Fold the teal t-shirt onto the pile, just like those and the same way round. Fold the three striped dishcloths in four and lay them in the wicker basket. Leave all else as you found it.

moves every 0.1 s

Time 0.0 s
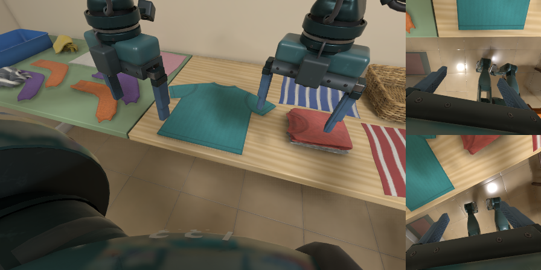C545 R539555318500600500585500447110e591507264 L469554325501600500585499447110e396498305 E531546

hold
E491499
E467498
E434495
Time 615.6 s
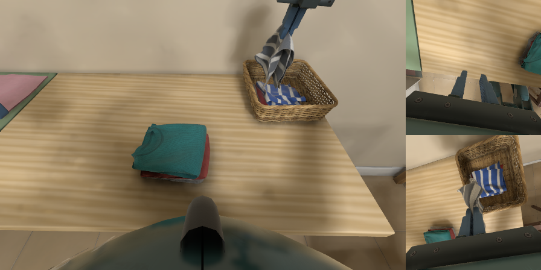C547 R548544375494597523600507497003e591509300 L406554316500600500599500489028e366523257 E500548

R504509528503501501500
R504511527503500501500
R503512524503500500500
R503515520503500500500
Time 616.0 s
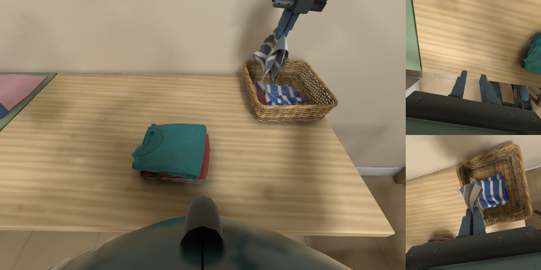C547 R550549386493596526600508497003e585512304 L406554316500600500599500489028e366523257 E500548

R503517516502500501500
R503520512
R502521509501500501500
R502519505
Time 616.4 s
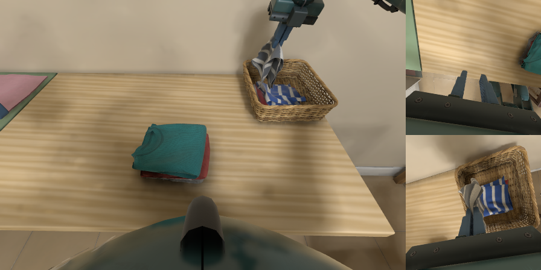C547 R551557391492596528600509497003e583516307 L406554316500600500599500489028e366523257 E500548

R502513503500500501500
R501506501
hold
R499500500
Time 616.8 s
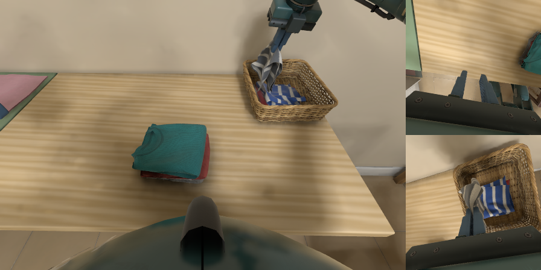C547 R551560391491596527599510497003e583518307 L406554316500600500599500489028e366523257 E500548

hold
hold
hold
hold
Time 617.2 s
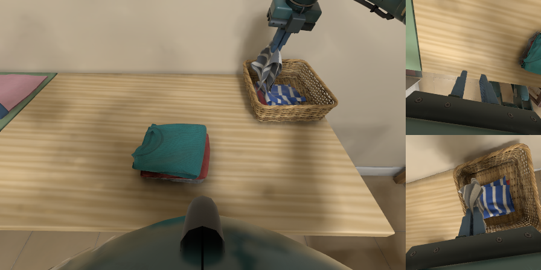C547 R551560391491596527599510497003e583518307 L406554316500600500599500489028e366523257 E500548

hold
hold
hold
R499501500500499500500
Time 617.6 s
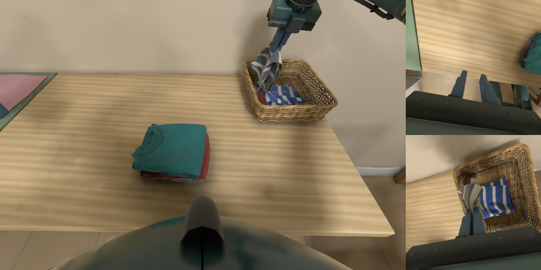C547 R551560391491596527599510497003e583518307 L406554316500600500599500489028e366523257 E500548

R497502500500498500500
R496503500501497500500
R496504500501496499500
R497505500500496499500
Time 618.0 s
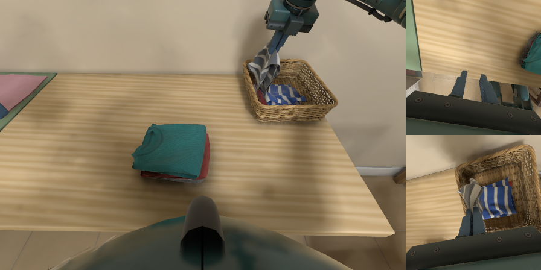C547 R550561391491596528600509502003e583519307 L406554316500600500599500489028e366523257 E500548

R497506500500496499500
R498507500501495500500
R500508500501495501500
R502508501500495502500
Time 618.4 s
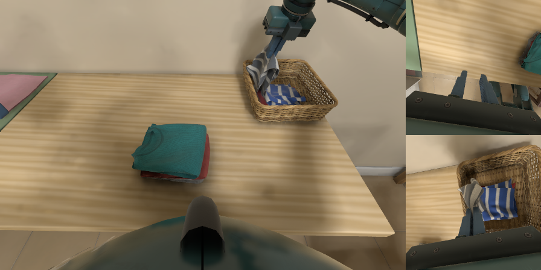C547 R549564392488595528599510509003e584520307 L406554316500600500599500489028e366523257 E500548

R503509500500495502500
R505510500501496503500e508502498
R507510500501498503500e509503497
R509509500500499503500
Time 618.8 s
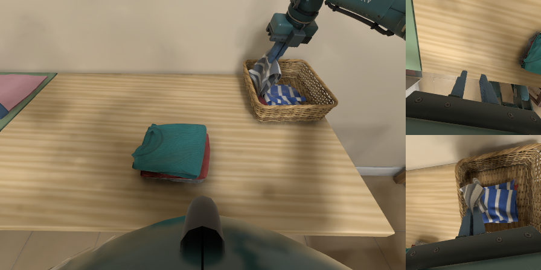C547 R552568392483595528598513514003e587522306 L406554316500600500599500489028e366523257 E500548

R510509500499499504500
R513508500499500504500
R513509500500501503500
R512508500500502503500
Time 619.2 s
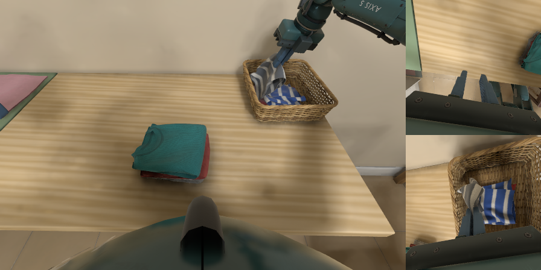C547 R557572392479594527597518513003e590525305 L406554316500600500599500489028e366523257 E500548

R512508500499502503500
R512508500499502503500
R513509500499502502500
R512508500500503502500
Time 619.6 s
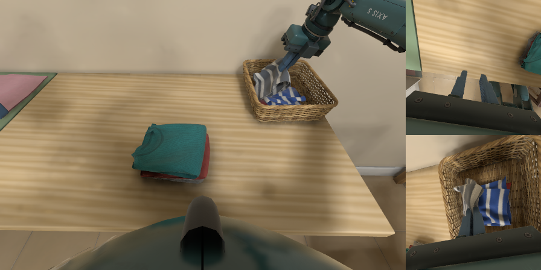C547 R562575392476593527597522510003e593528304 L406554316500600500599500489028e366523257 E500548

R511509500500503501500
R512510500499503501500
R512510500
R512509500499503500500
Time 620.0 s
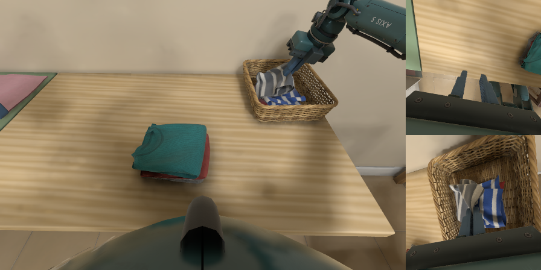C547 R567579392476593527597523506003e595530303 L406554316500600500599500489028e366523257 E500548

R512510500499503499500
R511511500500504499500
R511512500500504498500
R511511500499503498500
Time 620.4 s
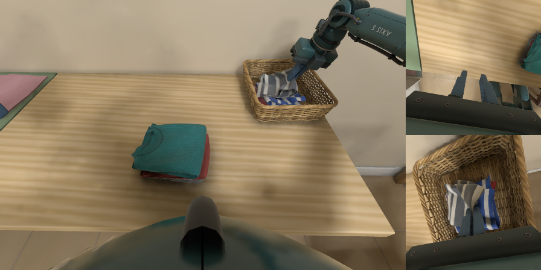C547 R572584392480594527598521500003e596532302 L406554316500600500599500489028e366523257 E500548

R510511500499503497500
R508511500500503497500
R507510500500503496500
R507509500500503497500
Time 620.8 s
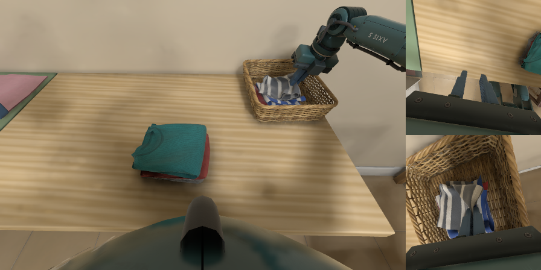C547 R575589392485595527599516496003e596533302 L406554316500600500599500489028e366523257 E500548

R505508500500503497500
R504507500500502498500
R502505500500501498500
R502503500
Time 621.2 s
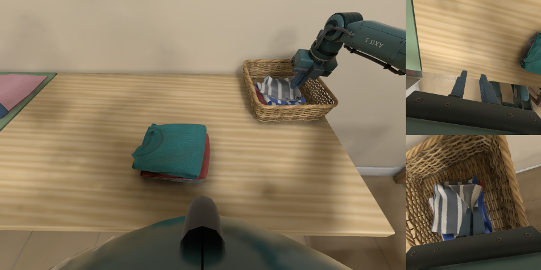C547 R577591392489595528599513493003e596534302 L406554316500600500599500489028e366523257 E500548

R501501500500501499500
hold
hold
R501502500499501498510
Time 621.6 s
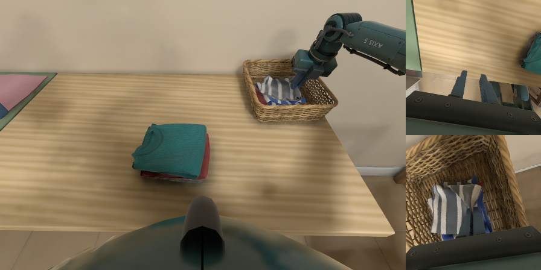C547 R577592392490596528599513492003e596534302 L406554316500600500599500489028e366523257 E500548

R502503500499503496516
R503503500
R503501500500501498510
R504501499
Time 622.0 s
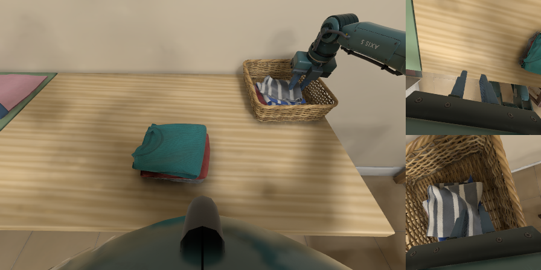C547 R578593391495596527599508490024e595533303 L406554316500600500599500489028e366523257 E500548

R504500500
R506500500
R507500500
R507500500
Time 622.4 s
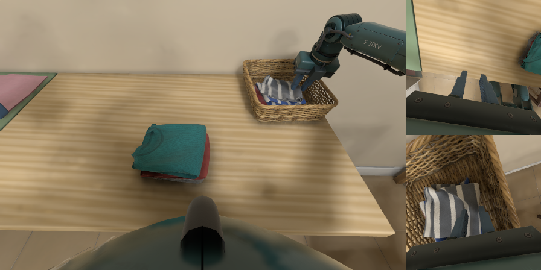C547 R581593391495596527599508490024e596533302 L406554316500600500599500489028e366523257 E500548

R507500500
R505497500
R503493500
R500485500
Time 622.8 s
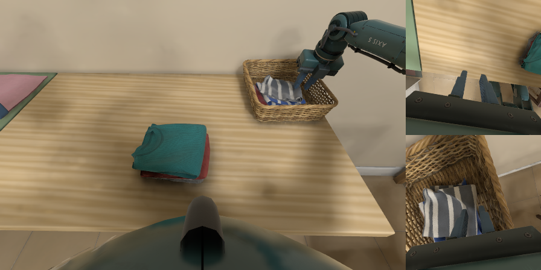C547 R583591391495596527599508489024e596533302 L406554316500600500599500489028e366523257 E500548

R497480500
R494473500
R492469499
R491465495
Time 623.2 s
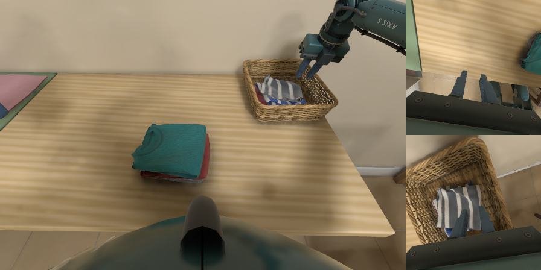C547 R580579391495596527599508490024e596528302 L406554316500600500599500489028e366523257 E500548

R490464490
R489464486
R489467485
R493479490
